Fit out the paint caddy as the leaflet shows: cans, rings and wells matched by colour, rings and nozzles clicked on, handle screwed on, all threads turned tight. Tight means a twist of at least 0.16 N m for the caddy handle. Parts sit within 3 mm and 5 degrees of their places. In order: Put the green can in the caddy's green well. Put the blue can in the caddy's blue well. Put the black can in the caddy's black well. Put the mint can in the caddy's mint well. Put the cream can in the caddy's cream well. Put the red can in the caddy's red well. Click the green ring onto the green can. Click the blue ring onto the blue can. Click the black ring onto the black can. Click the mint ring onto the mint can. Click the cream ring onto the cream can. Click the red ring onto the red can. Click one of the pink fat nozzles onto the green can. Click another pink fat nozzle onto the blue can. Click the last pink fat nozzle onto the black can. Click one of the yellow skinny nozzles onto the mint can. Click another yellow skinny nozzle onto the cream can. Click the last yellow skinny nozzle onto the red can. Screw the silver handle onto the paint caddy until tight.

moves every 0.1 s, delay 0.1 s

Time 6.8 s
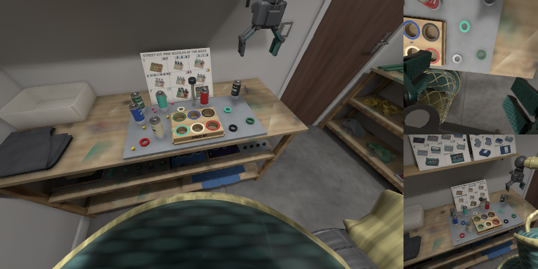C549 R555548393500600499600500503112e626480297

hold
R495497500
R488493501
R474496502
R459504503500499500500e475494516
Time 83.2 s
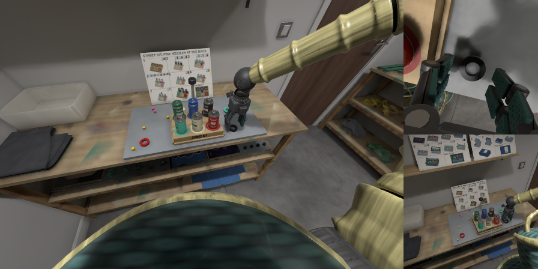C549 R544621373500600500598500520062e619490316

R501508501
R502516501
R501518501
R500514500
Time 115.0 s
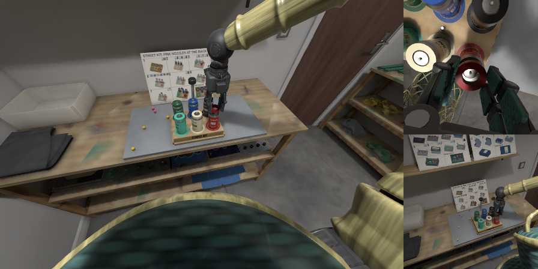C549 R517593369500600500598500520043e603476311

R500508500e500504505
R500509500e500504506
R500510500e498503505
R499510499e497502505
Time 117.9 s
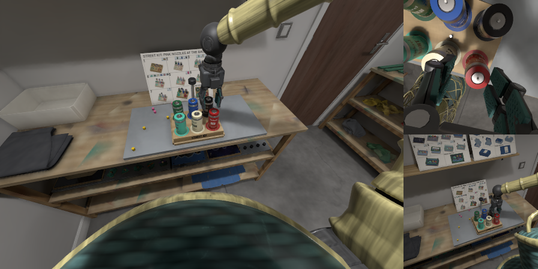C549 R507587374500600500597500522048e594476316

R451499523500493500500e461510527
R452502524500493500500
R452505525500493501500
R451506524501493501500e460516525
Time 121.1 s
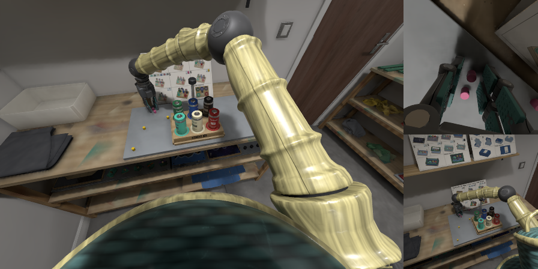C549 R427629414500600500582500557031e521526354

hold
hold
hold
hold
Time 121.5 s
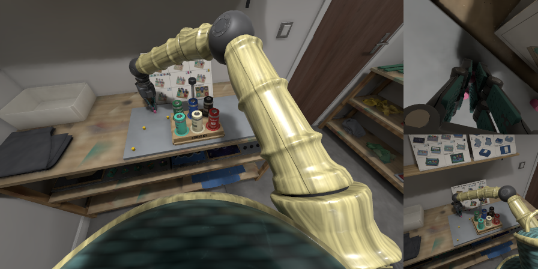C549 R427629415500600500582501557009e521526354

R500490500
R501479499
R507467496e510481495
R513461492500501499500e518474493
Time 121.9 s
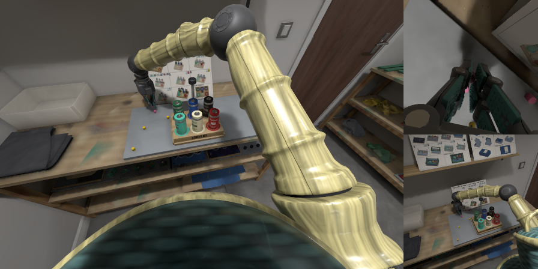C549 R428620414500600500582500557008e523521352

R522459489500504500500e525467491
R529462486500507500500e531464488
R535467482499510500500e534464487
R538471481499512500500e535465485
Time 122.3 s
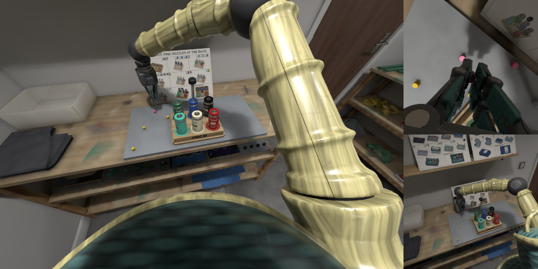C549 R440604408500600501588500548008e536506347

R539473481499512500500e535466483
R540474480499512499500e535468481
R540474480499513499500e534470480
R539476481499513500500
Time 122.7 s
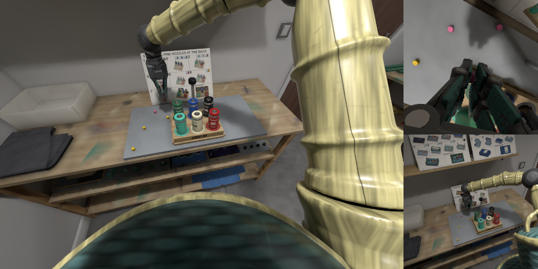C549 R457593399500600501595500531008e551491339

R534480483499510500500
R528486485499506499500
R519495490499503499500
R511503495
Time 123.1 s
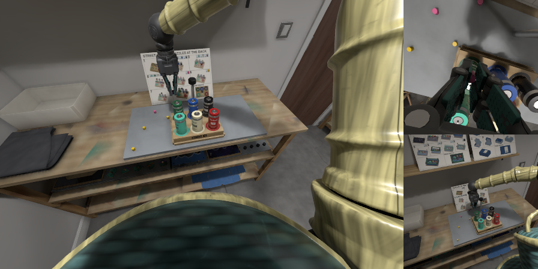C549 R469587393500600501598500521008e562483331

R505505498
hold
hold
hold
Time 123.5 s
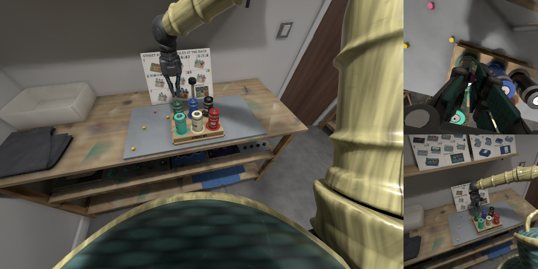C549 R471588392500600500598500521008e563483331

R502503492
R503505485e506497496
R503505484
R502505488
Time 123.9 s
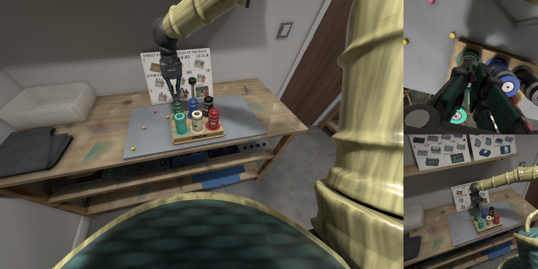C549 R471589388500600500598500521008e564482330

R501505493
R500505497
R500505499
R500506500
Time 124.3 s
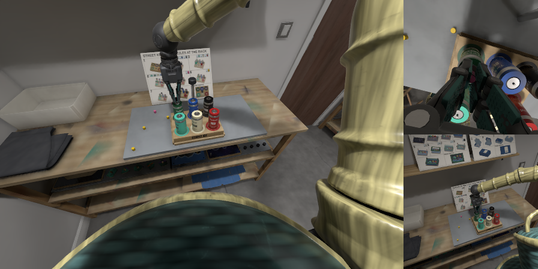C549 R472592386500600500598500521008e564481330

R500507500
R500507500
R500509499
R500512499
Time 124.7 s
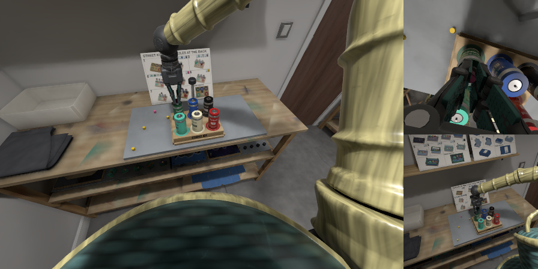C549 R472594386500600501598500521008e563482330

R500511500
hold
hold
R499505499
R499501499
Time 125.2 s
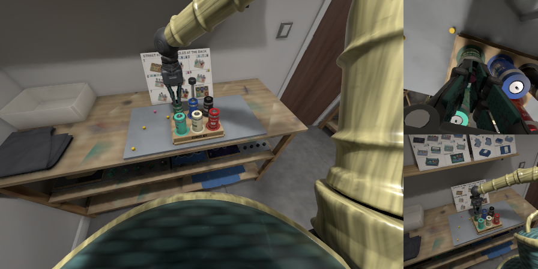C549 R472594386500600501598500521008e563482330

R500499500e502501502
R500496500e503501501
hold
hold
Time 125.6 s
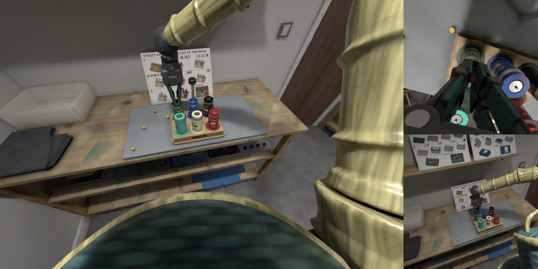C549 R472594386500600500598500521008e564482330

hold
hold
R500501500
R500502499500500500517
R499502499
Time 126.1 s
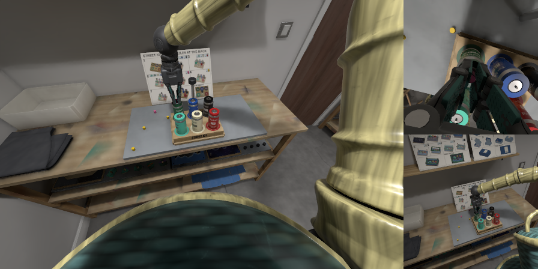C549 R472594386500600500598500521009e564482331

hold
hold
hold
R500500500
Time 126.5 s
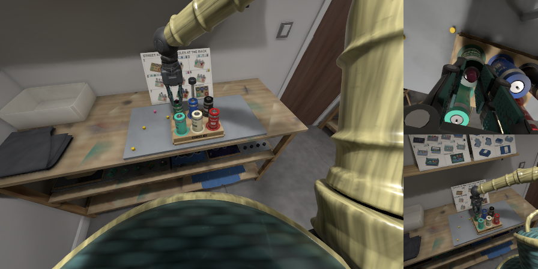C549 R472594386500600500598500521026e564482331

hold
hold
R500490500
R497481501500500500506
R485478508
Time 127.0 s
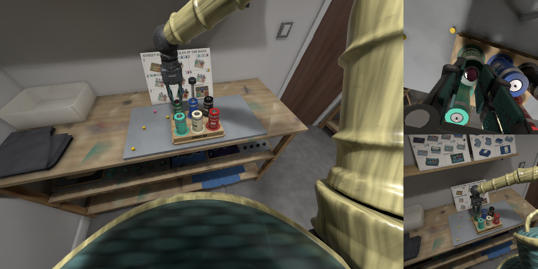C549 R471590386500600500598500521026e564481329

R472482515e478506507
R461496520e468514514
R458510522e461520518
R459521522e460524519
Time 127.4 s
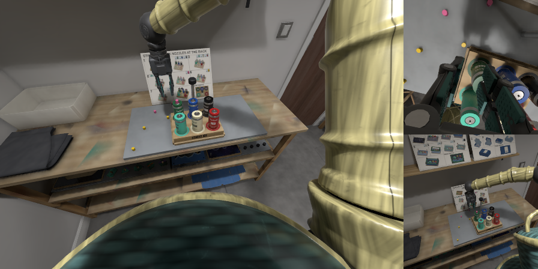C549 R457588394500600500598500521032e551486334

R461526521e461527519
R464531519e463529517
R466534518e465531516
R469537517e467531515
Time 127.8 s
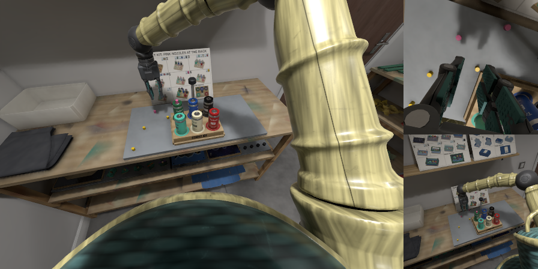C549 R441600403500600499598500521032e534499342

R473539515e471531514
R480537511e478527511
R487533507e484522508
R494524503e491514506
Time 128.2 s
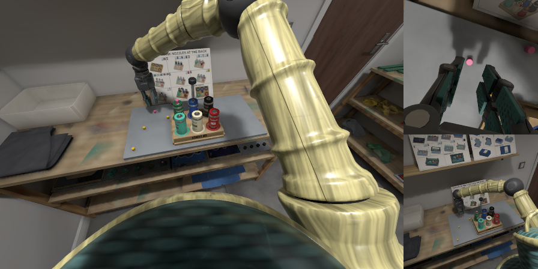C549 R431616408500600499598500521032e524511347

R498517501e497508504
R500508500
hold
R500500500
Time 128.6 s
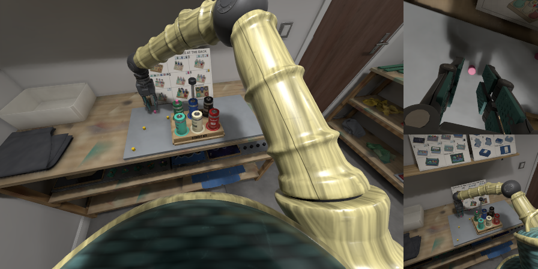C549 R431621408500600500598500521032e523514348

R500500500
R500501500
R501506499
R502511498
R502514498
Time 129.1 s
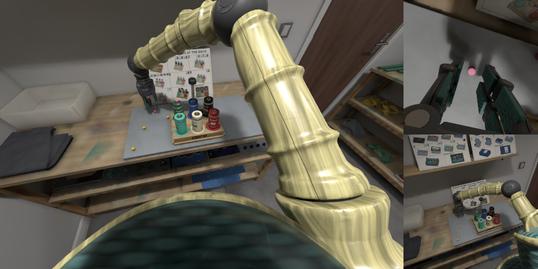C549 R431623408500600500598500521032e523515349

R501514499
R500511500
R500508500
R500504500
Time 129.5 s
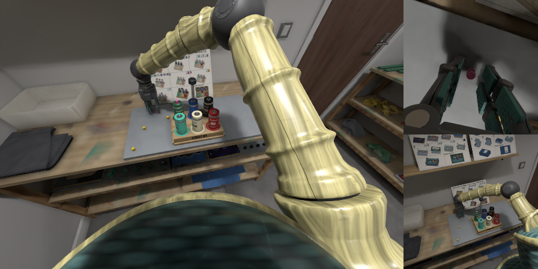C549 R432628408500600500598500521032e522517350

hold
hold
R500500500500500500468
hold
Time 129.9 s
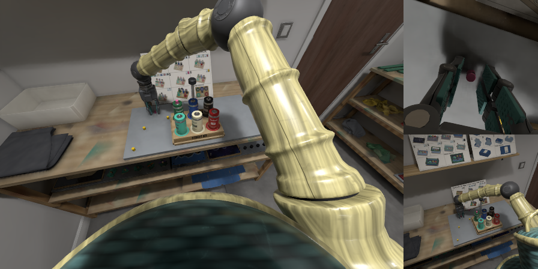C549 R432629408500600500598500521028e522517350

hold
hold
hold
hold
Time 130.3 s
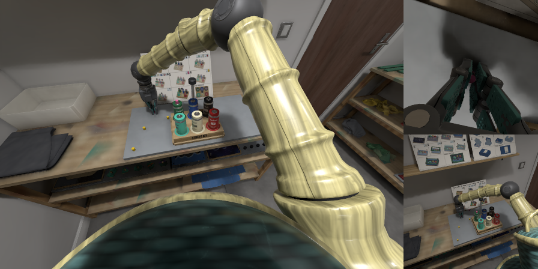C549 R432629408500600500598500521009e522517350

hold
hold
R500490500
R501479500e505491496
R504465499e510484494
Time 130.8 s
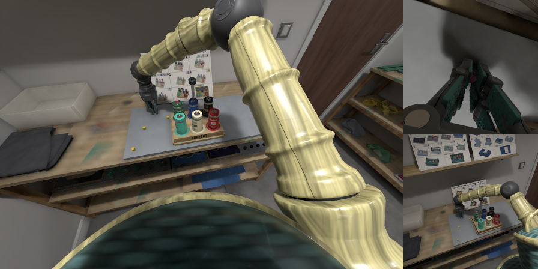C549 R432626408500600500598500521008e523515349

R509458497e515478492
R518456496e522472490
R528460495e529471489
R536465494e535472490
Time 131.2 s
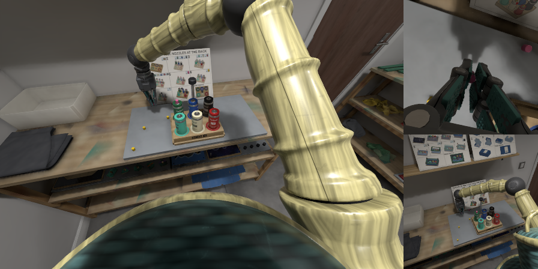C549 R438608407500600501598500521008e532503345

R542472492e539475490
R546478492e542477489
R548481491e543479488
R548482491e542481487
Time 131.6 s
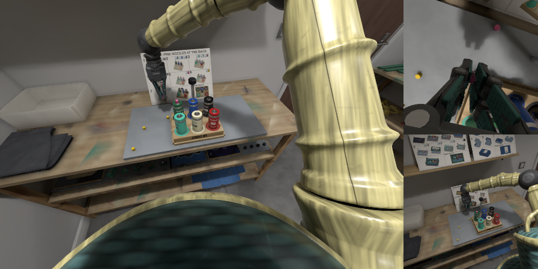C549 R456597403499600501598500521008e550492339

R548482491e542483486
R548483492e542485485
R547484492e540486485
R541487492e535489486
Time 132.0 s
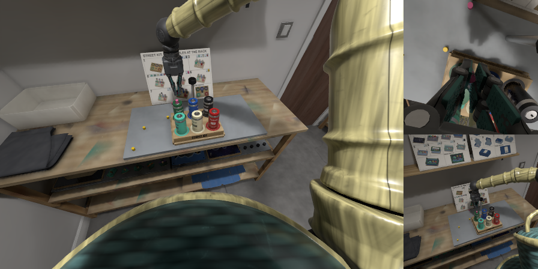C549 R477589399499600501598500521008e569485333

R534492493e528493489
R522500496e518498494
R512506498e508501499
R505506500e502501501
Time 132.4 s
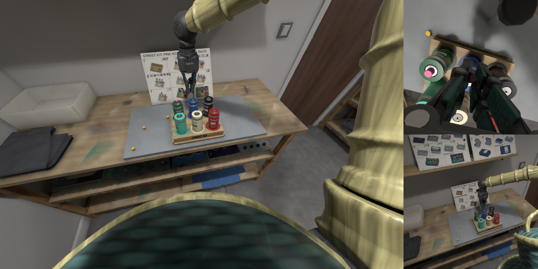C549 R489587397499600500598500521008e577483329

R501502500e501500501
hold
hold
R501503492
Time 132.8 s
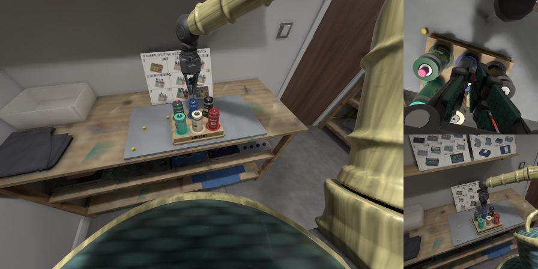C549 R490588397500600500598500521008e578484330

R502505485
R503504484
R502504488
R501506493
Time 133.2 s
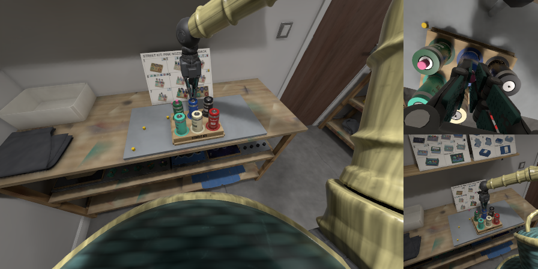C549 R491590391500600500598500521008e579481327

R500506497
R500506499
R500506499
R500507500e501504503
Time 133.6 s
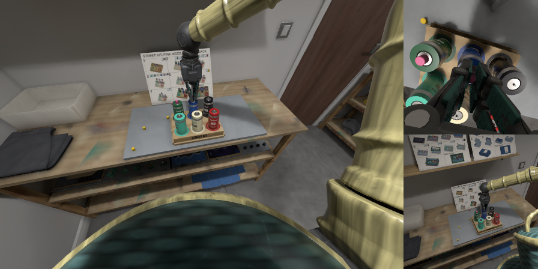C549 R491593390500600500598500521008e579482328

R500507500e500504504
R500510500e499504504
R500512499e498504504
R500511499e498504503
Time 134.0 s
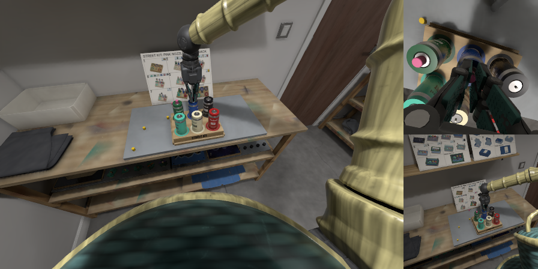C549 R491595390500600500598500521008e579483329

Re499503503
hold
hold
R500505500
R500502500
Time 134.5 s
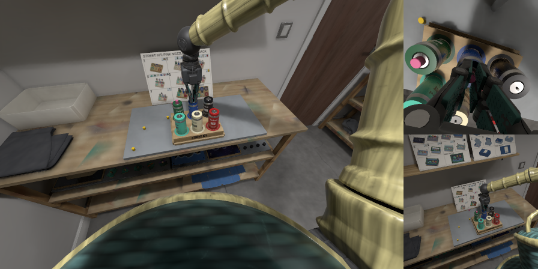C549 R491595390500600500598500521008e579483329

R500499500
R500497499
R500496499
hold
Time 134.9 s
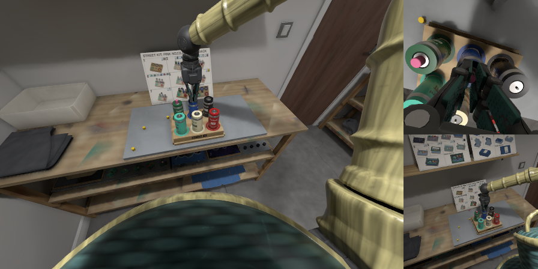C549 R491594390500600500598500521008e579482328

hold
hold
R499501500
R499503500500500500517
hold
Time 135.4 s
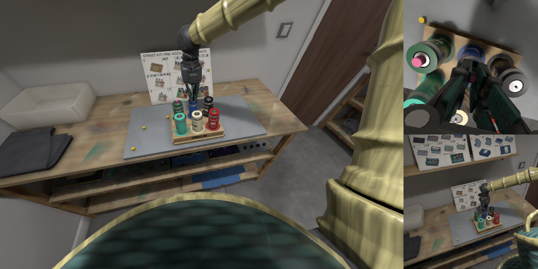C549 R491594390500600500598500521009e579483328

hold
hold
hold
hold
R499490501
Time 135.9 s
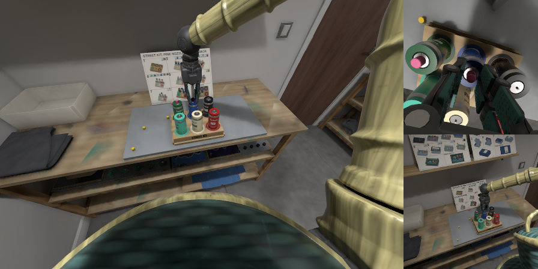C549 R491595390500600500598500521025e579483328

R496480504
R484481516e488503505
R472490529500500500506e475512517
R465502537e465518523
